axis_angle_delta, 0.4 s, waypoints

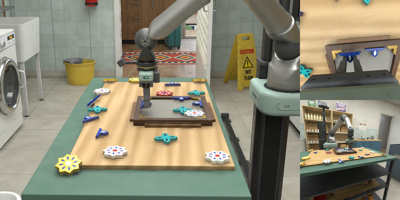R 207 -530 69, 0 0 -100, -100 0 0, 19. Camera 1588 -478 529, -95 -3 -31, -3 100 -1

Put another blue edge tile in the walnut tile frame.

position: -1.2 0.0 -0.5; rotation: 0.13 0.99 0.03 0.1; gripper: 0.0
